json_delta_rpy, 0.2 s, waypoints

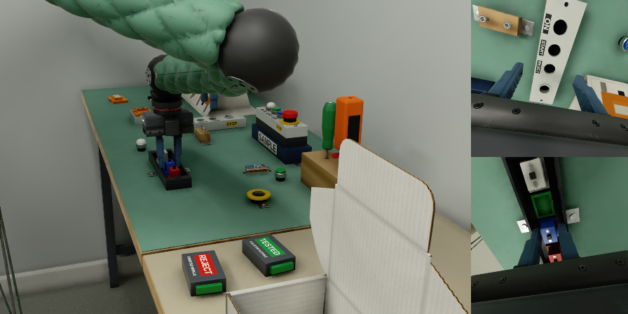R 514 -211 32, 0 0 -100, 93 -37 0, 27. L 813 19 85, 0 1 -100, 35 94 1, 80. Base. Camera -188 -1269 498, 61 71 -34, 76 -65 0

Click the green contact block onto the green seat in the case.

{"right": {"position": {"x": -0.5, "y": -0.3, "z": 3.2}, "rotation": {"roll": 0.1, "pitch": -0.1, "yaw": 0.0}, "grip": 0.31}, "left": {"position": {"x": 0.1, "y": -0.2, "z": -0.2}}, "base": {"forward": 0.0, "left": 0.1, "turn_left": 0.0}}
